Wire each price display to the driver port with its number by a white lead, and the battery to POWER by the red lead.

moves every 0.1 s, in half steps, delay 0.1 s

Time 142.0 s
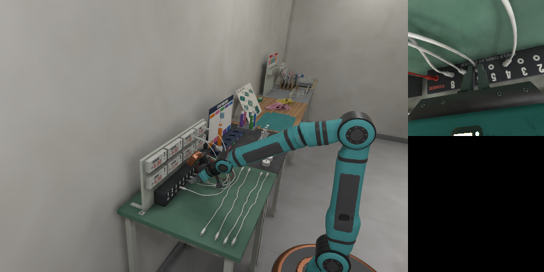C523 R488688544434568532456500410009

R472498513
R471498515
R474498512
hold
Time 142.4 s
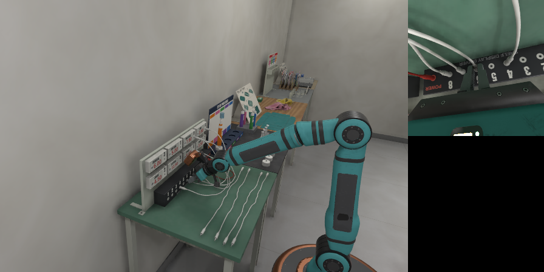C523 R486688545436570531456500410010

R491498505
R500498500
R503498499
hold
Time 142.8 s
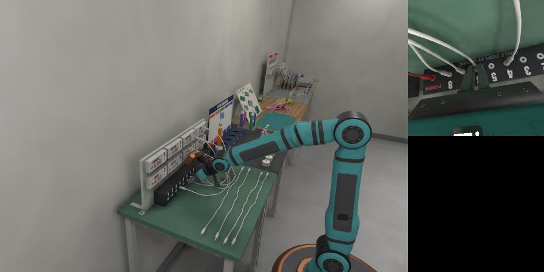C523 R486688545435569532456500410009

hold
hold
R502496501500500500515
hold
hold
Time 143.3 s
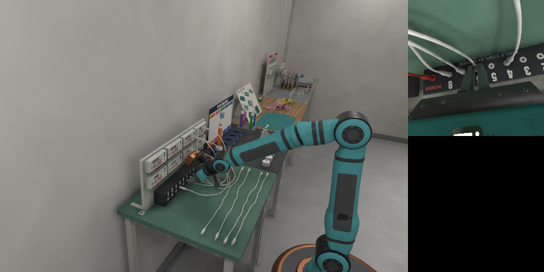C523 R486688545434568532456500410024

R503498499
R509488495500496500500
R521474488499492497500
R533456471497486492500
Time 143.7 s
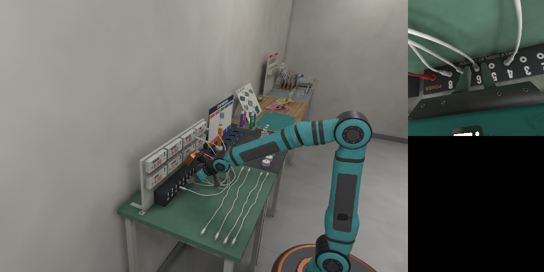C523 R487687545434569531457500410024

R540448448496476489500
R536448427495466487500
R531460411495460487500
R523470403495456487500
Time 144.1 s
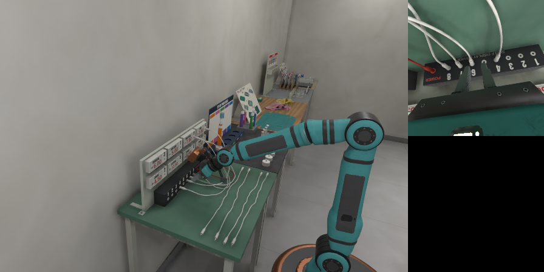C523 R492680538435573522468501405024

R518476400496454485500
R514480399498454486500
R514480399498454486500
R514482399499454488500
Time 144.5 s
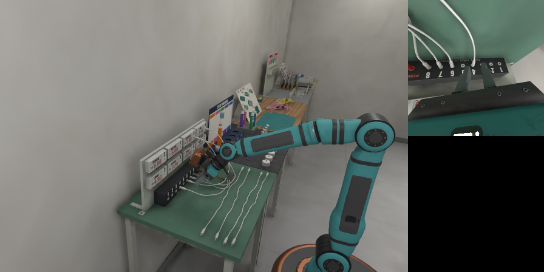C523 R496676519439579502497501400024

R515480397501452489500
R516480395502452492500
R516480395500452496500
R518482396498452499500
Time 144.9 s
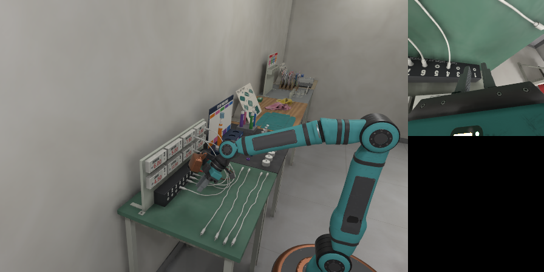C523 R498672501445582487525501403024

R518482396496452503500
R518480396496452505500
R518480396496452505500
R516482399496454505500
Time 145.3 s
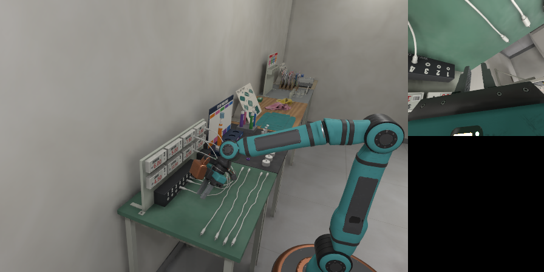C523 R501669484450581471551500414024

R516488404495454506500
R516500415492454507500
R513514429489454508500
R509532447488456507500
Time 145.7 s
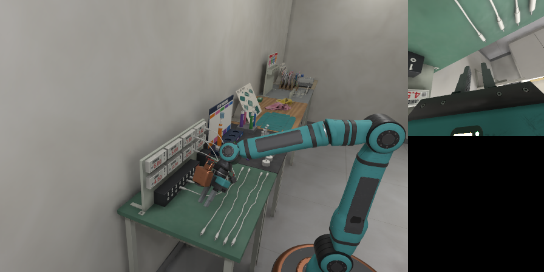C523 R503668469456579458570501429024

R506546468485460508500
R506556483485466508500
R504560495486470507500
R503556499489476506500
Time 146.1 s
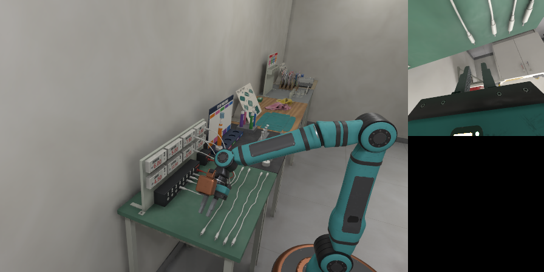C523 R504676462465572440586500450024

R503552499491482505500
R503538499
R503522499497496501500
hold
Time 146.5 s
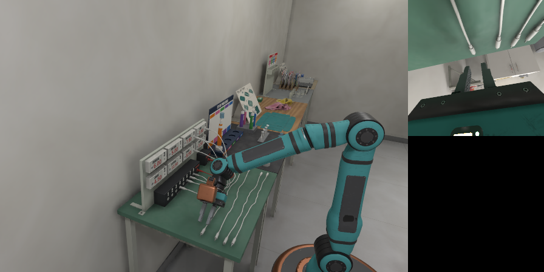C523 R504685462469568434591500458024

hold
R502498501
hold
hold
R502512501500498500500
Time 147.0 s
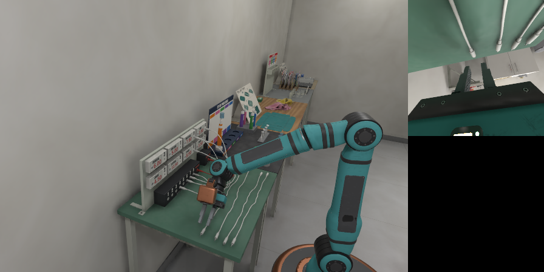C523 R504685462470568433591500459024

R501528503
R499538502
R499538502
R502530501
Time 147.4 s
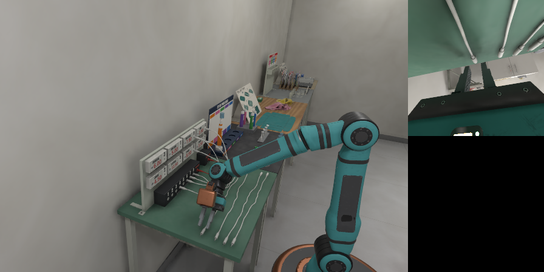C523 R504691462470568433591500459024

R502524501
R503516499
hold
hold
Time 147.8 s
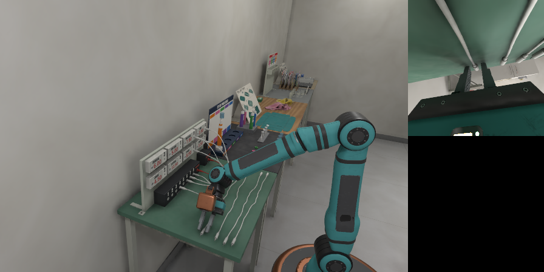C523 R504694462470568433591500459024

R503500499500500500476
hold
hold
hold
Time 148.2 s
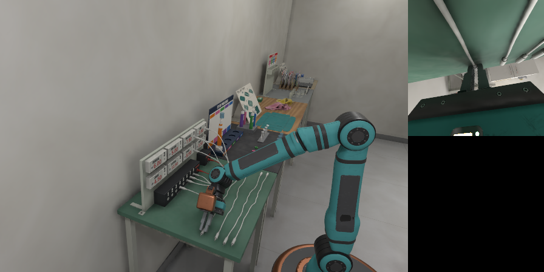C523 R504694462470568433591500459009

R503498499
R509486495505506498500
R519470491508514497500
R530450488511524494500
R535438487514532493500
R529434494515538492500
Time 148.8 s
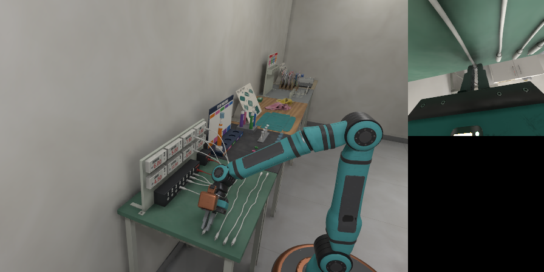C523 R507689461466572439587500451009

R521438503515542492500
R505446518513544491500
R490458531511546492500
R474468545509546491500
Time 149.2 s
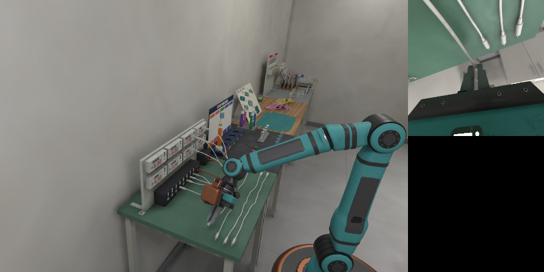C523 R510679462457579455573500431009

R464476554508548493500
R456482561505548494500
R455482563504548495500
R454484565504548497500
